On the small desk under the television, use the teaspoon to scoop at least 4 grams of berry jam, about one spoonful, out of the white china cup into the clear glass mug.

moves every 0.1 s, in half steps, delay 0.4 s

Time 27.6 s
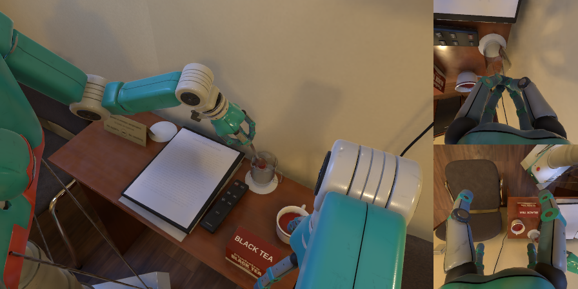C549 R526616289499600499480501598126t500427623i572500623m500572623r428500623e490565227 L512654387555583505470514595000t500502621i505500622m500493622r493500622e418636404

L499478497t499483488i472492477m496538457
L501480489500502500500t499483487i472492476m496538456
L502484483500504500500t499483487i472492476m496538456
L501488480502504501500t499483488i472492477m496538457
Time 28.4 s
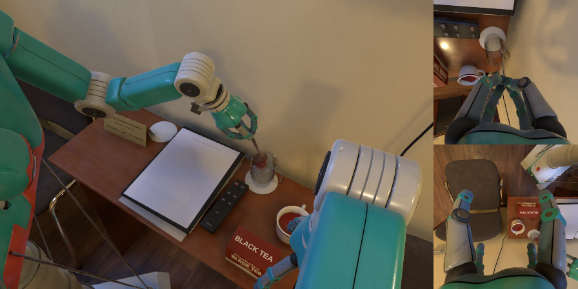C549 R526616289499600499480501598126t500427623i572500623m500572623r428500623e490565227 L513647384555584505472512595000t500502621i505500622m500493622r493500622e422633404

Li472492477m495538457
Li472492477m495538457
Lt499483487i472493477m495538457
Lt499483487i472493477m495538457
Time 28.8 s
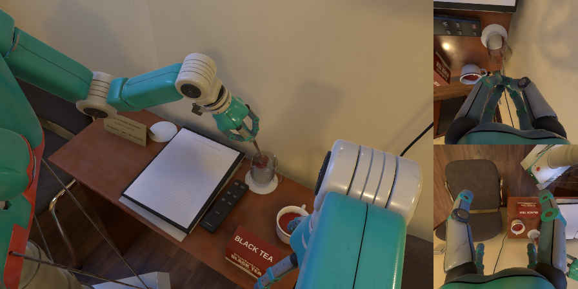C549 R526616289499600499480501598126t500427623i572500623m500572623r428500623e490565227 L513647383554584505473512596000t500502621i505500622m500493622r493500622e422633403

Lt499483487i472493477m495538457
Li472493477m495538457
Li472493477m495538457
L496494498501502498500i472493477m495538457
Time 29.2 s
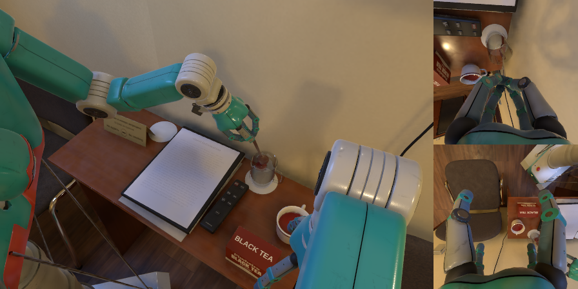C549 R526616289499600499480501598126t500427623i572500623m500572623r428500623e490565227 L513647383554584505473512596000t500502621i505500622m500493622r493500622e422633403

L492484498506512497500i472493477m495538457
L488472496512526495500i472493477m495538457
L487466495517538493500i472493477m495538457
L486464493523546492500i472493477m495538457
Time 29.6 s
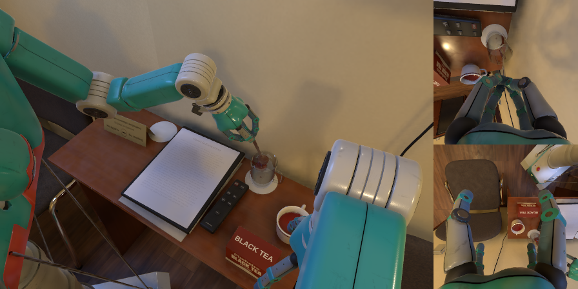C549 R526616289499600499480501598126t500427623i572500623m500572623r428500623e490565227 L513647383555584505474512596000t500502621i505500622m500493622r493500622e422633403

L486474484530556491500i472493477m495538457
L489486474533564488500i472493477m495538457
L496496461533566488500i472493477m495538457e502482530
L501504446532566490500i472493477m495538457e511480517
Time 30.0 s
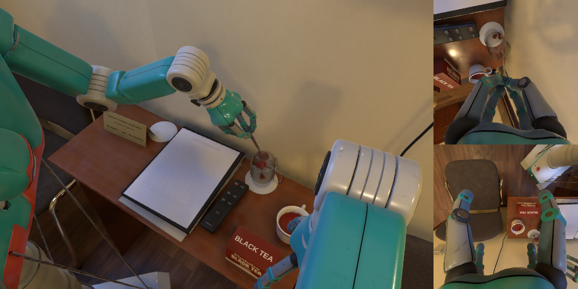C549 R526616289499600499480501598126t500427623i572500623m500572623r428500623e490565227 L511641382559581500500500600000t500502621i505500622m500493622r493500622e421631410

L506506438532564490500i472493477m495538457e522478509
L509506437531562489500i472493477m495538457e529476504
L512506434530562491500i472493477m495538457e535474498
L513506432530560491500i472493477m495538457
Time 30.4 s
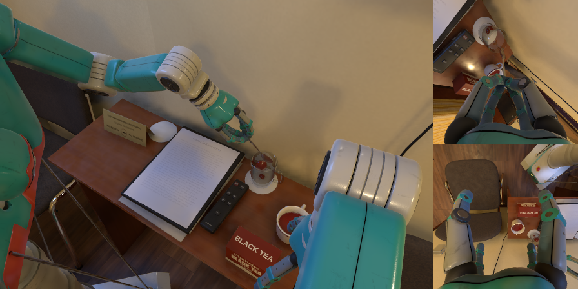C549 R526616289499600499480501598126t500427623i572500623m500572623r428500623e490565227 L510640373563577490546474585000t500502621i505500622m500493622r493500622e422626417

L515514433529558488500i472493477m495538457
L515522438528556490500i472493477m495538457
L515530447524548493500i472493477m495538457
L514532457520536492500i472493477m495538457
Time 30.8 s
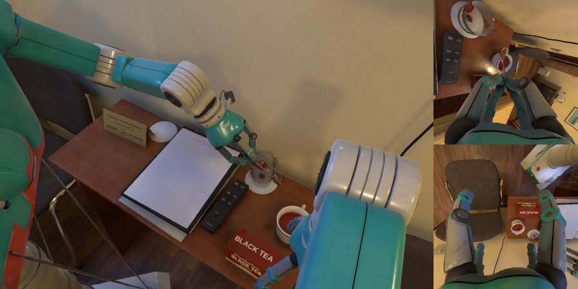C549 R526616289499600499480501598126t500427623i572500623m500572623r428500623e490565227 L513641360562576481572455553000t500502621i505500622m500493622r493500622e427622417

L507522474512522495500i472493477m495538457
Li472493477m495538457
Li472493477m495538457
Li472493477m495538458
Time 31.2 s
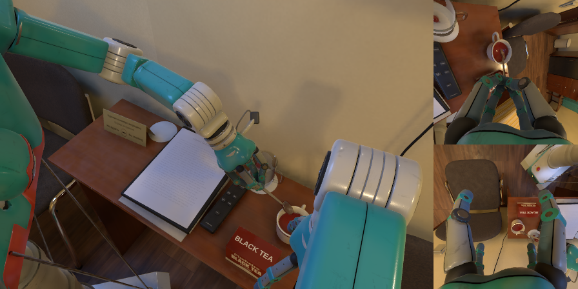C549 R526616289500600499480501598126t500427623i572500623m500572623r428500623e490565227 L517647347558577473582444512000t500502621i505500622m500493622r493500622e436616414

Li472493477m495538458
L504508500499498506500i472493477m495538457
L510520498501498512500i472493477m495538457
L515526497501500514500i472493477m495538457
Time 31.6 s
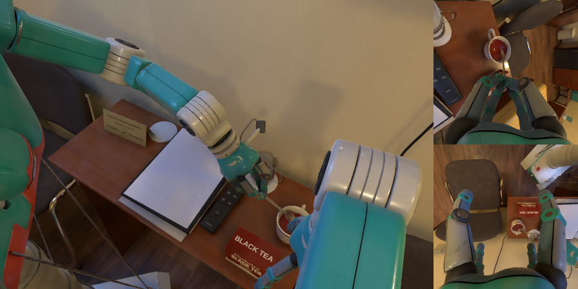C549 R526616289499600499480501598126t500427623i572500623m500572623r428500623e490565227 L518650345557577472581442505000t500502621i505500622m500493622r493500622e437616412

L515528497501500514500i472493477m495538458
L513528498502500510500i472493477m495538458
L508528498502500505500i472493477m495538457
L508526498501500503500i472493477m495538457
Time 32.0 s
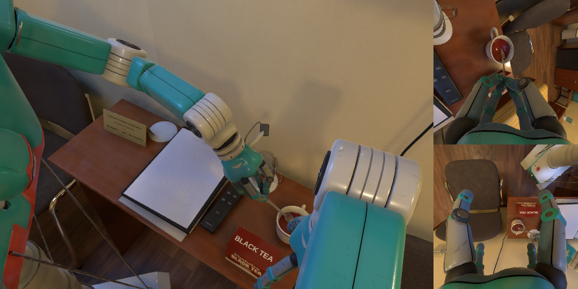C549 R526616289499600499480501598126t500427623i572500623m500572623r428500623e490565227 L519653345552581473585447506000t500502621i505500622m500493622r493500622e439615411

L508524498i472493477m495538458
L505520498500500496500i472493477m495538458
L503516499498500490500i472493477m495538458e487520495
L497514501496500482500i472493477m495538457
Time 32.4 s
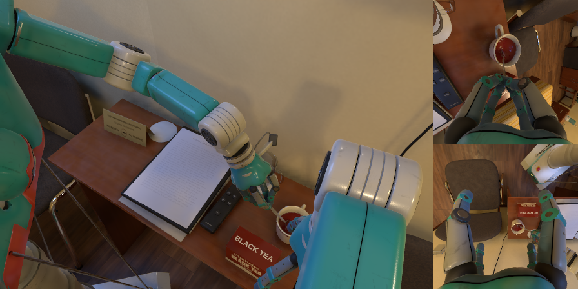C549 R526616289499600499480501598126t500427623i572500623m500572623r428500623e490565227 L522661345546584473588453505000t500502621i505500622m500493622r493500622e442615406

L490514502496500473500i472493477m495538457
L480510503495498466500i472493477m495538458
L473506504493498458500i472493477m495538458
L469508504491500445500i472493477m495538458
